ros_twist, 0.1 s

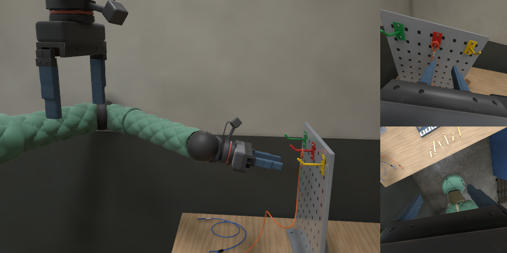R 534 102 545, 0 0 -100, 0 -100 0, 110. L 815 594 308, 97 17 -18, 18 -98 -1, 40. Camera 864 -383 649, -28 93 -24, 96 29 0

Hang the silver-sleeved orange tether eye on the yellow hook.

right_twist: {linear: {x: 0.000, y: 0.000, z: 0.000}, angular: {x: 0.00, y: 0.00, z: 0.00}}
right_gripper: {position: 0.110}
left_twist: {linear: {x: -0.007, y: 0.088, z: -0.004}, angular: {x: 0.05, y: -0.29, z: 0.02}}
left_gripper: {position: 0.040}
